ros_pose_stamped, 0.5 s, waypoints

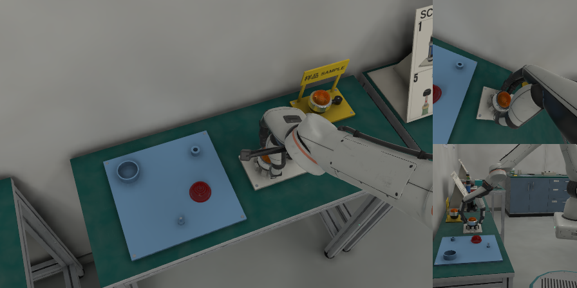R 639 220 50, -1 0 -100, 100 3 -1, 64, tips 22 24 177, 34 109 178, 8 109 178, -14 57 94, -30 55 84. Camera 147 393 880, 53 -4 -84, -2 -100 4
pose: {position: {x: 0.6386, y: 0.2198, z: 0.0497}, orientation: {x: -0.698, y: -0.716, z: 0.005, w: 0.002}}
gripper: {position: 0.0641}
thumb: {thumb_x: 0.0217, thumb_y: 0.0235, thumb_z: 0.1767}
index: {index_x: 0.0339, index_y: 0.1091, index_z: 0.1779}
middle: {middle_x: 0.0084, middle_y: 0.1087, middle_z: 0.1779}
ring: {ring_x: -0.0139, ring_y: 0.0575, ring_z: 0.0935}
little: {little_x: -0.0302, little_y: 0.0555, little_z: 0.0845}

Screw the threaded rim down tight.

pose: {position: {x: 0.6424, y: 0.2178, z: 0.0512}, orientation: {x: -0.463, y: -0.886, z: 0.001, w: 0.000}}
gripper: {position: 0.0638}
thumb: {thumb_x: 0.0219, thumb_y: 0.0230, thumb_z: 0.1767}
middle: {middle_x: 0.0084, middle_y: 0.1081, middle_z: 0.1780}
ring: {ring_x: -0.0140, ring_y: 0.0576, ring_z: 0.0935}
little: {little_x: -0.0304, little_y: 0.0553, little_z: 0.0848}
